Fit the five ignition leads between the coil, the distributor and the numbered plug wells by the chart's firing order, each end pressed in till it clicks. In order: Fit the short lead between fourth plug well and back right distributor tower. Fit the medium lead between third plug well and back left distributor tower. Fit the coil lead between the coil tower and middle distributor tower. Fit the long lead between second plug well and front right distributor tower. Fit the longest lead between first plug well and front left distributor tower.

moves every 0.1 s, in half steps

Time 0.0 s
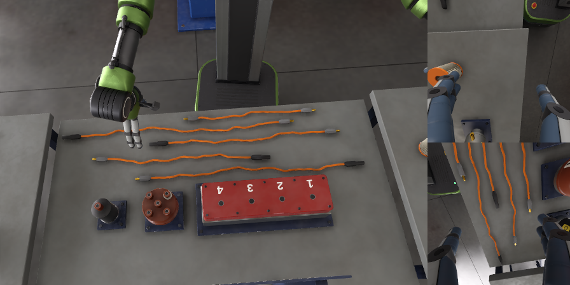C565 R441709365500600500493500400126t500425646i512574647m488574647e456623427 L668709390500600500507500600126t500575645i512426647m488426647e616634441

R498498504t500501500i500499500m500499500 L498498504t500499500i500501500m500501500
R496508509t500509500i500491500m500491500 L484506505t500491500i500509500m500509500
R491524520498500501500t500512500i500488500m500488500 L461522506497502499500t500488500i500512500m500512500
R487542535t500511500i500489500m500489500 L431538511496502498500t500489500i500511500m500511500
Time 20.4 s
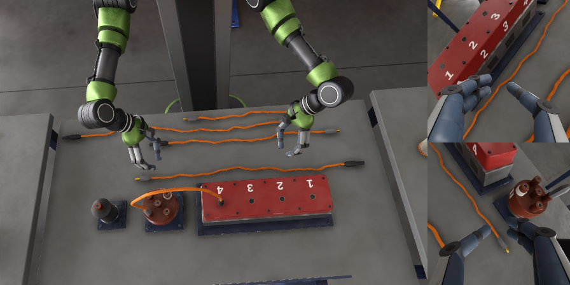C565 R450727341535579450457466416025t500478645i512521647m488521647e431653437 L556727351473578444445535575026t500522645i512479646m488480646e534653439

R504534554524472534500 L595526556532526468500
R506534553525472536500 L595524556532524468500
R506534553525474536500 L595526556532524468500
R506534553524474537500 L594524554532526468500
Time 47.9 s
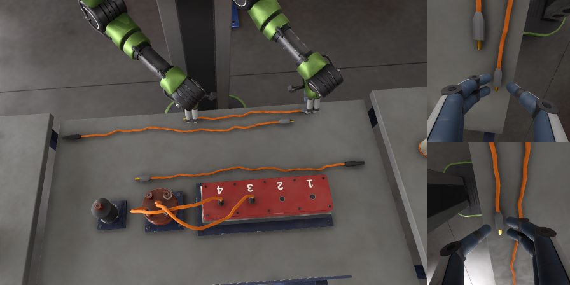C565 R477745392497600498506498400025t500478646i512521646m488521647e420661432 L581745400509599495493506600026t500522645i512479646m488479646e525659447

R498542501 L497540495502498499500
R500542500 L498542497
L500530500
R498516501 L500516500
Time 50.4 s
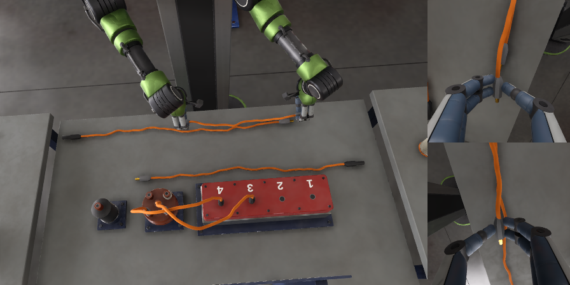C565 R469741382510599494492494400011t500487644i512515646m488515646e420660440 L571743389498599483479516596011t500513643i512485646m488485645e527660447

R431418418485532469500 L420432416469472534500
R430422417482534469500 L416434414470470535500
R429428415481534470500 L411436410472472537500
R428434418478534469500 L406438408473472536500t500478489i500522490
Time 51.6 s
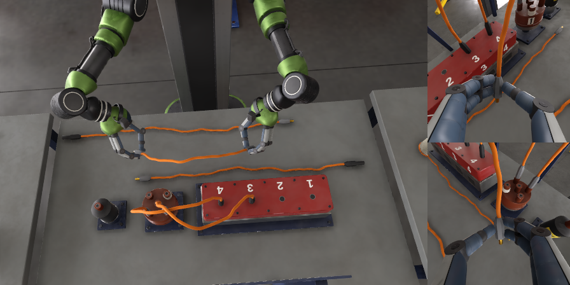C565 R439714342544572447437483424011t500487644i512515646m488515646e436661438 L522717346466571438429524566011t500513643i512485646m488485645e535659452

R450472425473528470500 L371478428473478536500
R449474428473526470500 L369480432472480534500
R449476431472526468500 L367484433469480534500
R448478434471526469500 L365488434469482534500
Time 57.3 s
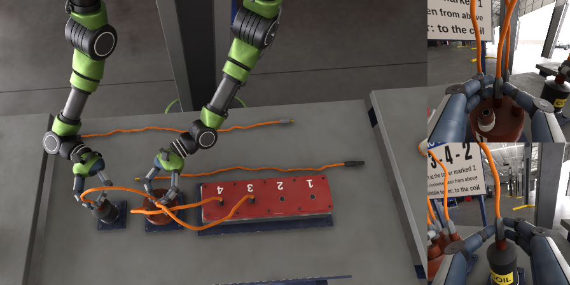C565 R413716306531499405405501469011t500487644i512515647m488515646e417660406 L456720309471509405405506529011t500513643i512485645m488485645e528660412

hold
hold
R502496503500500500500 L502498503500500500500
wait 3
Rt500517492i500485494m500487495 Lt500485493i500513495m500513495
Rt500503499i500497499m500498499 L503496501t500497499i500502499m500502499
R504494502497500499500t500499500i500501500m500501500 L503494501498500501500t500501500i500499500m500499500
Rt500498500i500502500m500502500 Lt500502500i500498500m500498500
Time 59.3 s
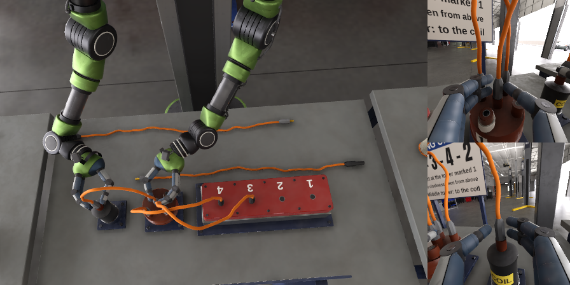C565 R413716306531498405405501469025t500479645i512521647m488521647e417660406 L456720309471508405405506529017t500516643i512482646m488482646e528660412

R486498552 L517494553
R482500564 L520492565t500501501i500498500m500499500
R484498557 L519492559t500503501m500498500
R490500540 L513494539t500504502i500498501m500498501
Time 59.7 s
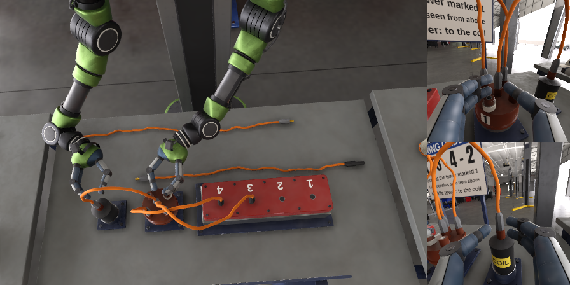C565 R410716315531498405405501469025t500478645i512521647m488521646e419661411 L458719318471509405405506529019t500517644i512481646m488481646e533662421

L507496519t500504502i500498501m500498501
Lt500503501
hold
R501498502
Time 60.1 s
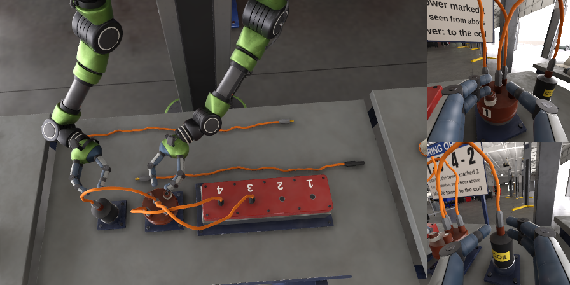C565 R409716317531498405405501469025t500478645i512521647m488521646e420661412 L459719320471508405405506529025t500521645i512479647m488480647e535662423

hold
hold
R502496503
R502496506 L500498504
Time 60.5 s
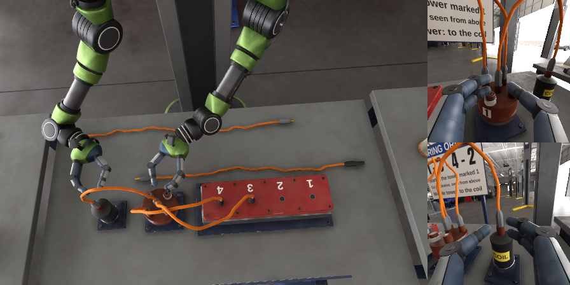C565 R409716317531498405405501469025t500478645i512521647m488521646e420661412 L459719320471508405405506529025t500522645i512479647m488480647e535662423

hold
hold
L502498503
hold
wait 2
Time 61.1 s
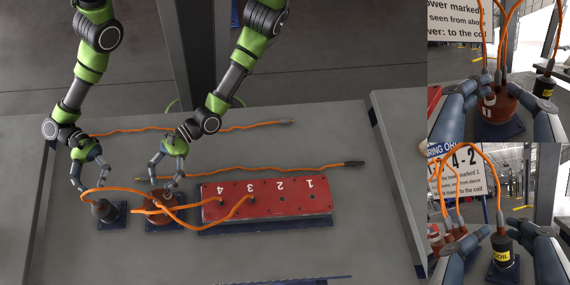C565 R409716318531498405405501469025t500478645i512521647m488521646e420661413 L459719320471508405405506529025t500522645i512479647m488480647e535662423

R503490501e499494498 L501492502e500494500
R501478502e499480498 L501480502e500480500
R501466502e499468498 L501466502e500468500
R501466502e499466498 L502466503e500466500
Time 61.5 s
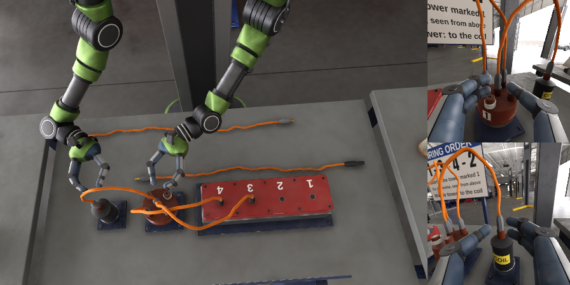C565 R409713317531498405405501469025t500478645i512521647m488521646e420659413 L459715320471508405405506529025t500522645i512479647m488480647e535660423

Re498476497 L502476503
hold
hold
hold
R502496503501498502500 L507500503
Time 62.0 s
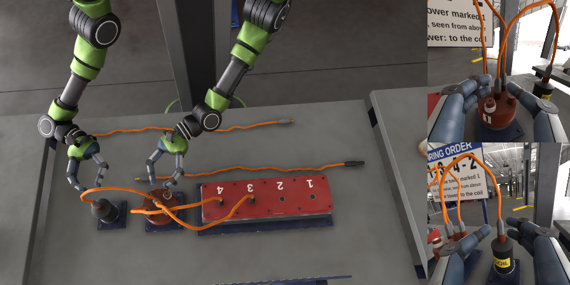C565 R409711317531498405405501469025t500478645i512521647m488521646e420656413 L459713320471508405405506529025t500522645i512479647m488480647e535657423

R505498511505494508500 L529504512503504493500
R506500520510488515500 L559508522505508490500
R510504527515484524500 L592512536510514482500
R513508532519480530500 L616514544512518478500
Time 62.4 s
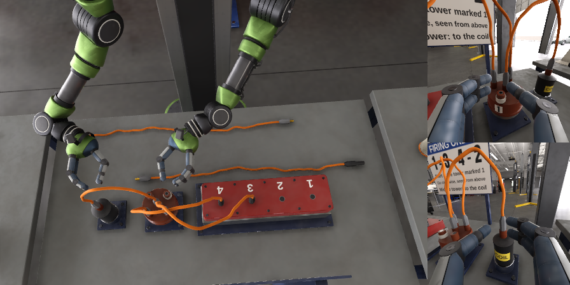C565 R410711320537506407407495462025t500478645i512521647m488521646e422656415 L468715323467513406407510534025t500522645i512479647m488480647e539657429

R518514531523476535500 L628516549516520473500
R520518528524476537500 L631520549518520469500
R522524524524474537500 L632522546521520465500
R523526521525474536500 L633522541522520464500
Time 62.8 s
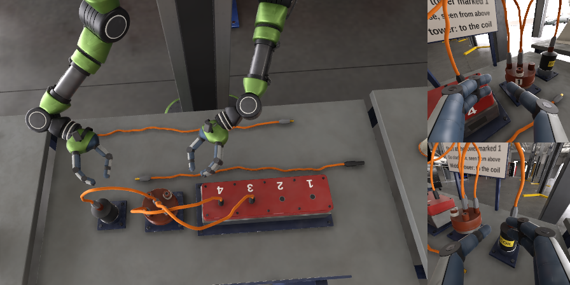C565 R414715324546526415416482449025t500478645i512521647m488521646e425657418 L489718331460528413414521547025t500522645i512479647m488480647e544656443

R524526518525474536500 L636522534524520463500
R524528518525476536500 L636524531527520464500
R527528516524476537500 L640526529527518464500
R526528514524476537500 L641526528528520463500
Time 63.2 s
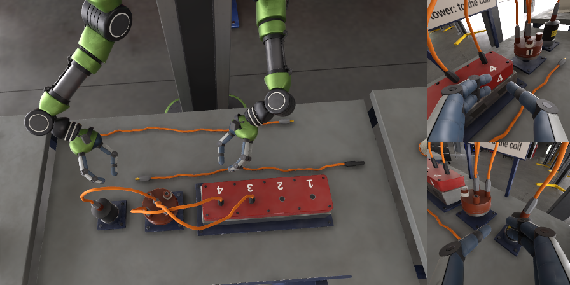C565 R417720327550544425427475437025t500478645i512521647m488521646e427657419 L507722336457545422424529558025t500522645i512479647m488480647e539655447

R527528513524474537500 L642524525528520463500
R526528512525474536500 L641524524528520463500
R526528512525474536500 L640524522527520464500
R528528511524476537500 L640522522527522464500
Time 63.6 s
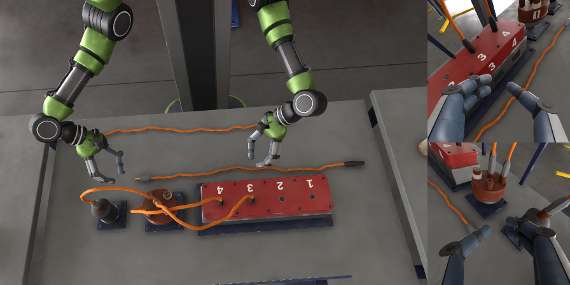C565 R421725329548563440442471424025t500478645i512521647m488521646e427657419 L530726340460564434437533570025t500522645i512479647m488480647e536656441

R528530511524476537500 L640520522527522464500
R528528511524476537500 L640520522528522463500
R527528509525474536500 L640518522528522463500
R527528509525474536500 L639518520528522463500
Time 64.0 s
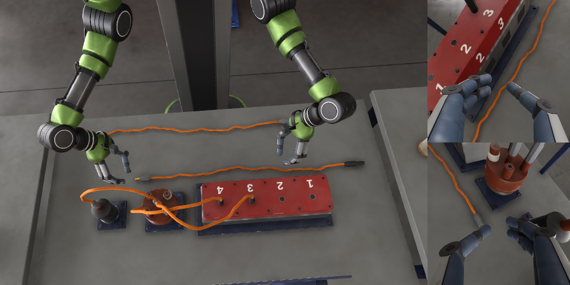C565 R426731331540581457461473412025t500478645i512521647m488521646e427657417 L555731345469582452454532583025t500522645i512479647m488480647e539657431

R527530509525476536500 L638516516530522465500
R530530509524476537500 L636516513530522465500
R530530509524476537500 L636516508530524465500
R531530511524474537500 L635516504530524465500
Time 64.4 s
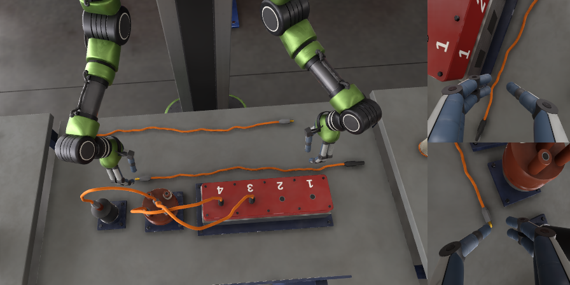C565 R430736333528592472477478405025t500478645i512521647m488521646e428656413 L575734348479592467468526591025t500522645i512479647m488480647e546656420

R530528509524474537500 L634518498527524464500
R530528509524474537500 L631522493527524464500
R530526509523476535500 L625528487527524464500
R529526508522478534500 L615532486526522467500
